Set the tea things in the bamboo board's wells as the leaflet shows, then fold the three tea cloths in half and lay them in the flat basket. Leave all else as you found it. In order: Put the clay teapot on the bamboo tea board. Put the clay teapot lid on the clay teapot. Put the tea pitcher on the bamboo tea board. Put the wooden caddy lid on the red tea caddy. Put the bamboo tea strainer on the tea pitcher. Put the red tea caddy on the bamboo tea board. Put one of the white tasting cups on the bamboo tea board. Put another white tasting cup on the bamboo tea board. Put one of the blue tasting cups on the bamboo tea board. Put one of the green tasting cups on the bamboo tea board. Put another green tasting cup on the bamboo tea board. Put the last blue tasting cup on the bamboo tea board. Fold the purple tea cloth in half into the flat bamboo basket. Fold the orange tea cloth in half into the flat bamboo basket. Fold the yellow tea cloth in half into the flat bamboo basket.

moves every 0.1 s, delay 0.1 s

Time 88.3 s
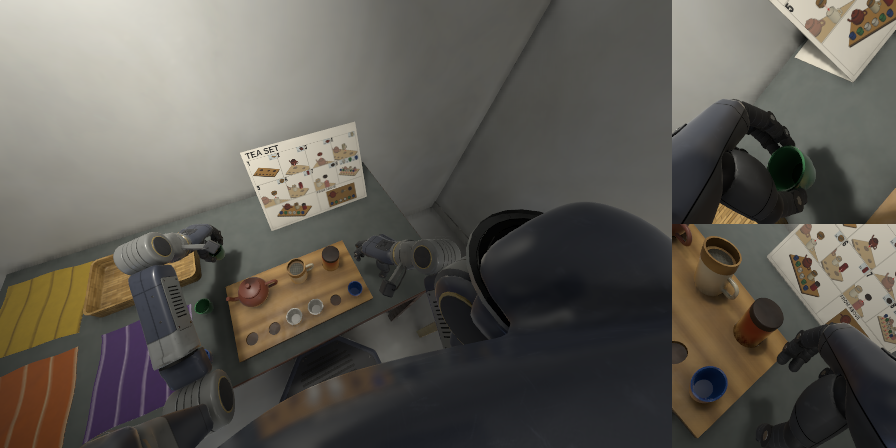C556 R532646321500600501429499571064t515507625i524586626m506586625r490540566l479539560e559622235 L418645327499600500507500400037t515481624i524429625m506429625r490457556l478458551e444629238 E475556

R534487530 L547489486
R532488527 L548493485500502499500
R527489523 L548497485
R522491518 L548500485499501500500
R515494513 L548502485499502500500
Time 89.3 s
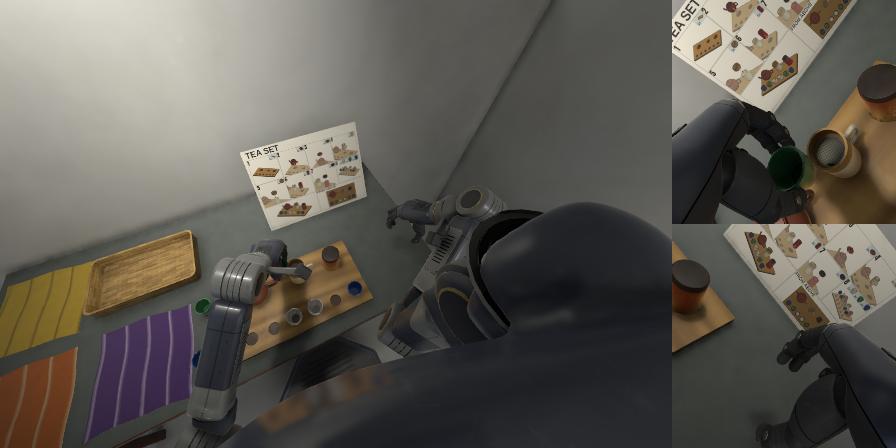C556 R552637339500600500429500571064t515507625i524586626m506586625r490540566l479539560e540631272 L471640311499600500503500400037t515481624i524429625m506429625r490457556l478458551e449631224 E475556

L548502485500502499500
L548503485
L542507486500501500500
L535513489
L525520492
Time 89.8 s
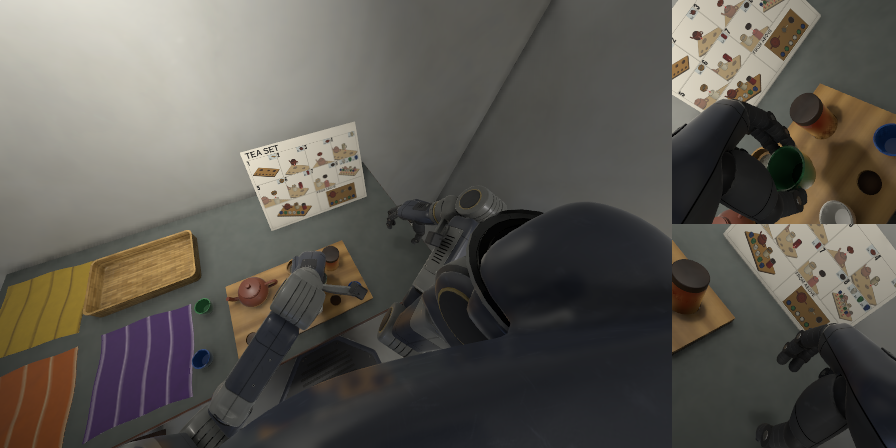C556 R552637339500600500429500571064t515507625i524586626m506586625r490540566l479539560e540631271 L495643304499600500500500400037t515481624i524429625m506429625r490457556l478458551e449631228 E475556

L515526495500501499500
L508529496
L504530497
L503530498500500500500
L503528499
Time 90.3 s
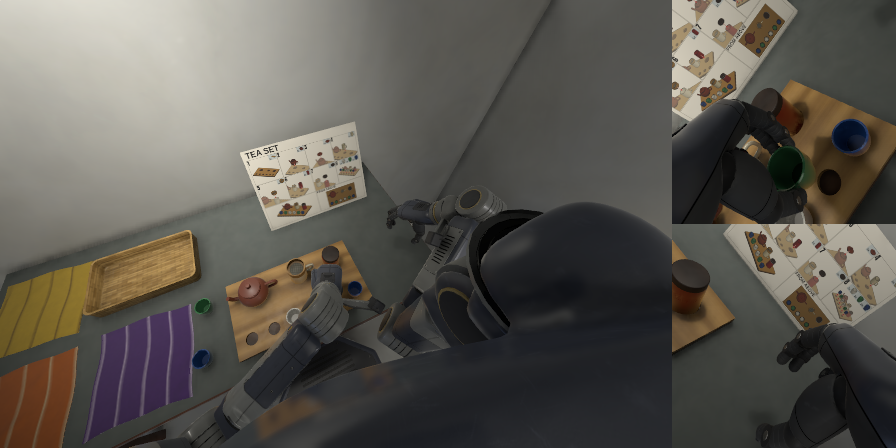C556 R552637339500600500429500571064t515507625i524586626m506586625r490540566l479539560e540631271 L502657301500600499499499400037t515481624i524429625m506429625r490457556l478458551e448631223 E475556

L502522499
L501515498
L501508499
hold
hold
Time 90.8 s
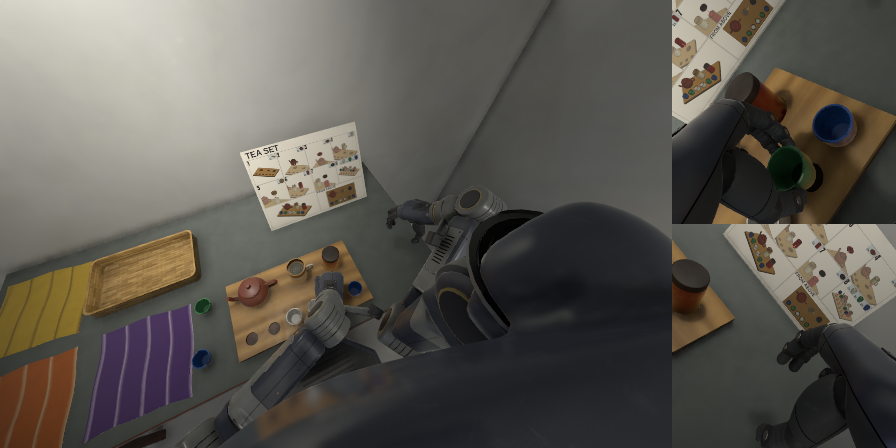C556 R552637339500600500430500571064t515507625i524586626m506586625r490540566l479539560e540631271 L503666301500600499499499400037t515481624i524429625m506429625r490457556l478458551e447631222 E475556

hold
L499503499
L499507499
L499508499501499500500
L499507499
L500506499
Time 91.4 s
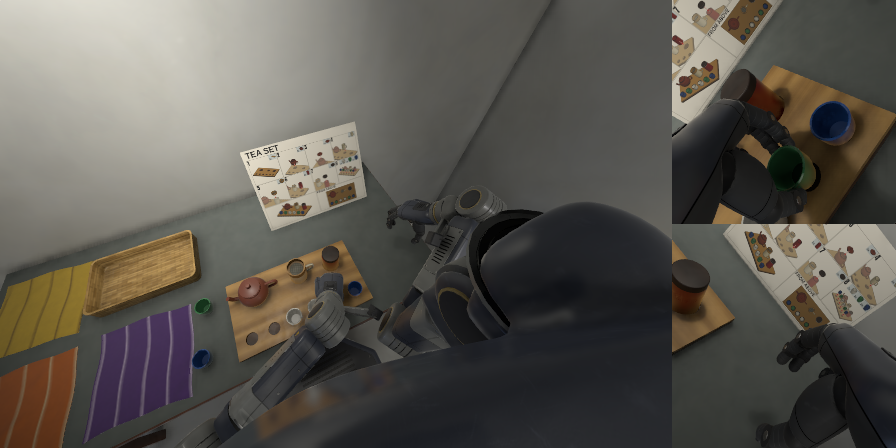C556 R552637339500600500430500571064t515507625i524586626m506586625r490540566l479539560e540631271 L503668301500600500500500400037t515481624i524429625m506429625r490457556l478458551e447631220 E475556

L500506499
L500505499
L500505499
L500505500
L500505500
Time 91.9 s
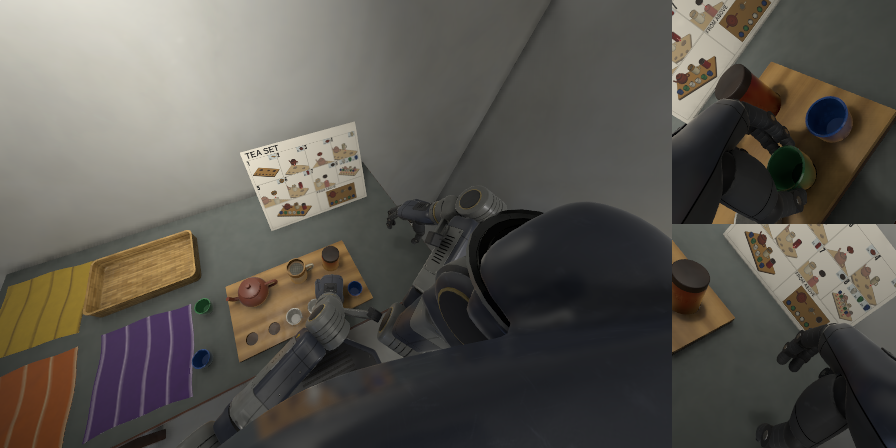C556 R552637339500600500429500571064t515507625i524586626m506586625r490540566l479539560e540631271 L503671301500600500500500400037t515481624i524429625m506429625r490457556l478458551e447631220 E475556

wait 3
Lt501493499i500504499m500504499
Lt500501500i500501500m500501500
Lt500501500i500498500m500498500
Lt500502500i500497500m500497500
Lt500503500i500496500m500496500
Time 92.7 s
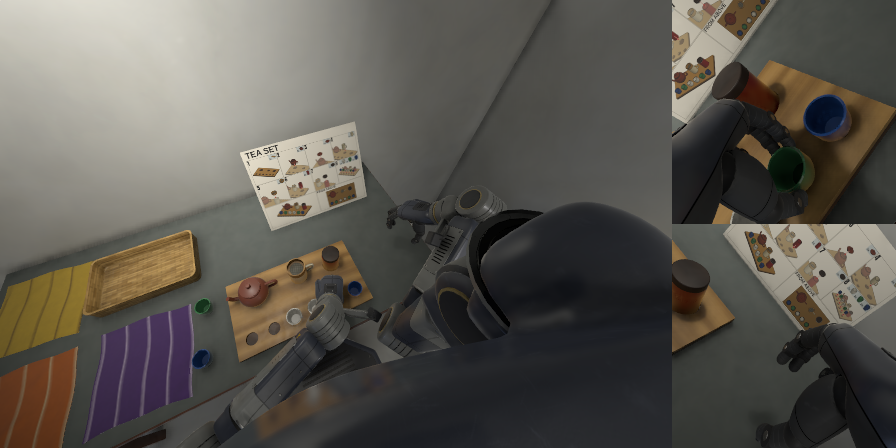C556 R552637339500600500430500571064t515507625i524586626m506586625r490540566l479539560e540631271 L503671301500600500500500400041t515484624i524428625m506428625r490457556l478458551e447631220 E475556

Lt500507500i500491500m500491500r500501502l500501501
Lt500510500i500488500m500488500r500500504l500500503
Lt500507500m500490500r500501504l500501503
Lt500503500r500502506l501502506
Lr500502505
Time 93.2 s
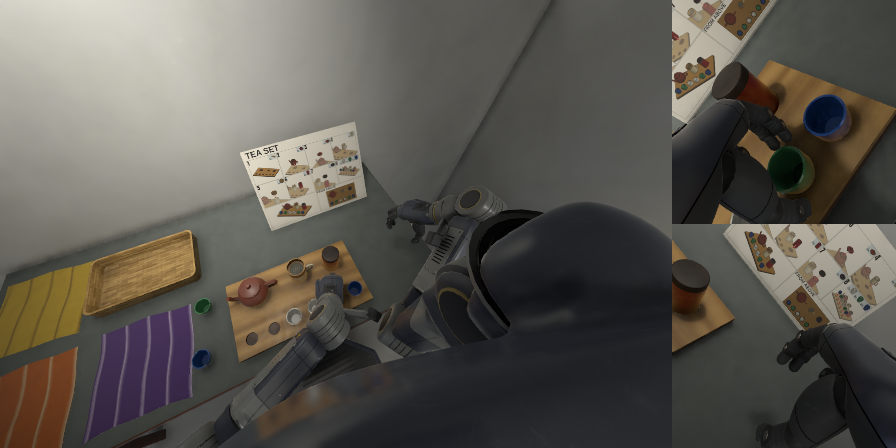C556 R552637339500600500430500571064t515507625i524586626m506586625r490540566l479539560e540631271 L503671301500600500500500400063t515493624i524415625m506415625r490458560l478459554e447631220 E475556

Lr500500503l500500503
Lr500500502l500500502
Lr500500502
hold
hold
L500495499
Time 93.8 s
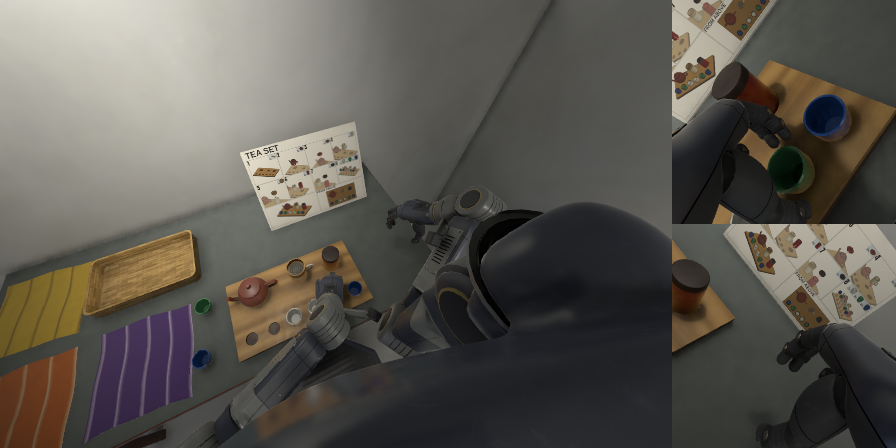C556 R552637339500600500430500571064t515507625i524586626m506586625r490540566l479539560e540631271 L503671301500600500500500400064t515493624i524414625m506414625r490459566l478461559e447631220 E475556

L500488499
L500479499
L500472500
L499468500
L497467499
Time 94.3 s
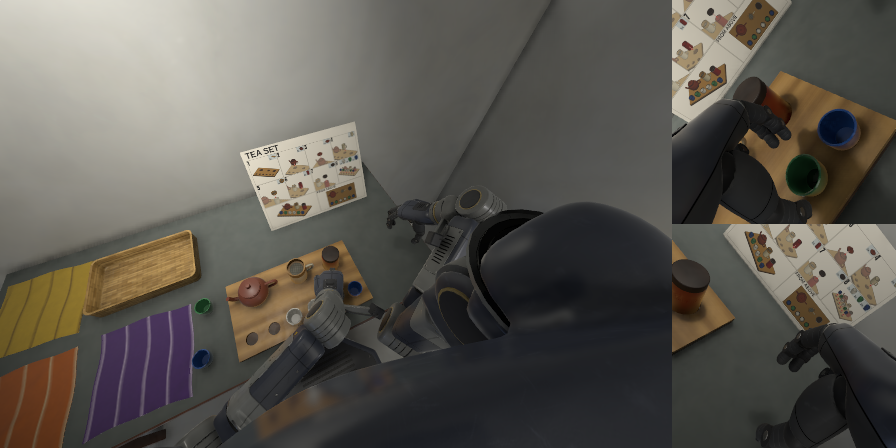C556 R552637339500600500429500571064t515507625i524586626m506586625r490540566l479539560e540631271 L503659301500600501500501400064t515493624i524414625m506414625r490459566l478461559e448631223 E475556

L489470498
L478475498500499500500
L465485497500498500500
L455495496500498500500
L451500496500497500500
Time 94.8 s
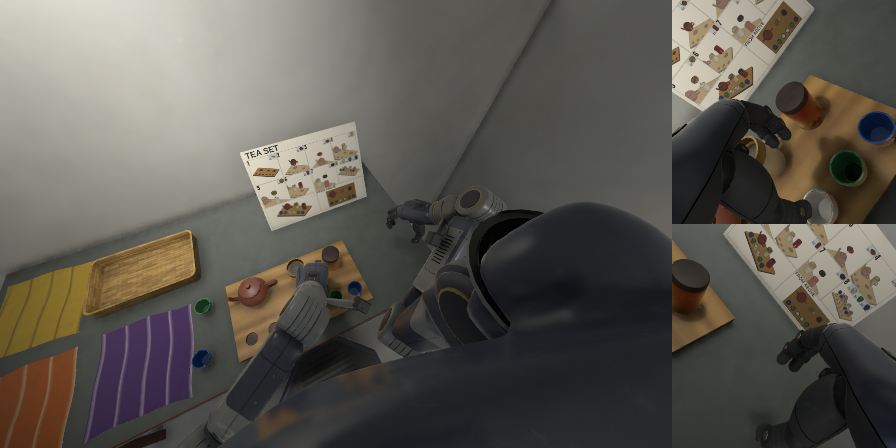C556 R552637339500600500429500571064t515507625i524586626m506586625r490540566l479539560e540631271 L488647300500600500502500400064t515493624i524414625m506414625r490459566l478461559e447631216 E475556

L450501496500497501500
L450501496500497501500
L450501497
L450501497500498500500
L450501496500497500500
